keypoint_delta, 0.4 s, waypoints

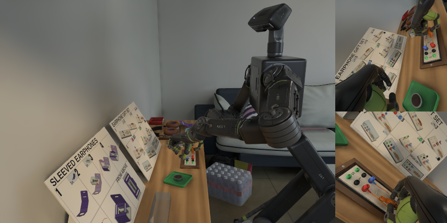R 110 543 1257, -7 100 5, -100 -7 7, 3, tips 18 33 106, 18 59 108, 7 44 69, -10 41 61, -22 40 55. L 25 458 1003, -33 94 5, 50 22 -84, 7, tips 18 -31 107, 18 -63 108, 6 -43 74, -10 -40 66, -21 -40 59. Base. Camera 567, -1 25 97, 100 3 0

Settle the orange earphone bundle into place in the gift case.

R505505512466498471476495471t500502499i500498499m500500500r500500500l500500500 L500500500498499504502501496t500500500i500500500m500500500r500500500l500500500 B500500500
